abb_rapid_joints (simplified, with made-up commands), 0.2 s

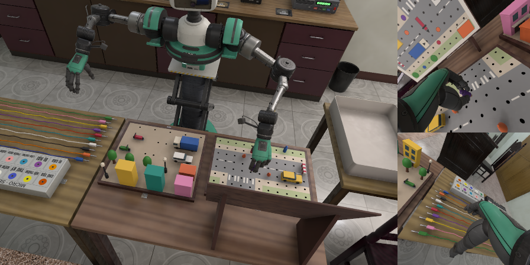R joints 85 97 -65 119 77 -68 35, 460 -422 1024, 1 0 -100, 98 -17 1, 96, tips 15 -12 123, 21 106 124, 4 106 125, -13 107 122, -28 104 102. L joints 76 64 -71 81 68 -51 21, 629 403 882, 2 0 -100, -100 -3 -2, 7, tips 15 -35 124, 24 -55 125, 7 -58 125, -10 -43 56, -22 -41 51. Torso joints 227. Base. Camera 1331 264 1790, -67 -10 -73, -21 98 5
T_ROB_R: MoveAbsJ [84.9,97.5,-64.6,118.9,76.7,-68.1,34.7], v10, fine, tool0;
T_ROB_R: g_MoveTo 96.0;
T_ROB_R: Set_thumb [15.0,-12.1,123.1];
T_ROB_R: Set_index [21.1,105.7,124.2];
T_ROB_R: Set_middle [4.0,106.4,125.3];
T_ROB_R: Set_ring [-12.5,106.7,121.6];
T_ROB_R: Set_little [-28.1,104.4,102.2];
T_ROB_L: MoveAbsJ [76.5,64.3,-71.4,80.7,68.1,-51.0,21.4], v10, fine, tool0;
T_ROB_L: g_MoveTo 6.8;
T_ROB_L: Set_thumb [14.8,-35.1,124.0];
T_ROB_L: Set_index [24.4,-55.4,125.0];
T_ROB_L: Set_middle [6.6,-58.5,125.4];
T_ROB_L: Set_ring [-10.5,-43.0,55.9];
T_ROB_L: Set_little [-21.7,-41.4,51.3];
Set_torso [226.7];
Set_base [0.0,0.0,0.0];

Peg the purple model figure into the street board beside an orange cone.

T_ROB_R: MoveAbsJ [84.9,97.5,-64.6,118.9,76.8,-68.2,34.7], v10, fine, tool0;
T_ROB_R: Set_thumb [14.9,-12.0,123.1];
T_ROB_R: Set_index [21.1,105.6,124.3];
T_ROB_R: Set_ring [-12.6,106.7,121.6];
T_ROB_R: Set_little [-28.2,104.3,102.2];
T_ROB_L: MoveAbsJ [76.6,61.0,-70.7,70.7,72.0,-49.0,13.0], v200, fine, tool0;
T_ROB_L: g_MoveTo 0.0;
T_ROB_L: Set_thumb [15.8,-49.3,119.1];
T_ROB_L: Set_index [22.4,-48.9,122.6];
T_ROB_L: Set_middle [5.9,-50.9,121.9];
T_ROB_L: Set_ring [-10.7,-43.4,55.6];
T_ROB_L: Set_little [-21.2,-41.4,51.4];
Set_base [0.1,0.1,0.0];
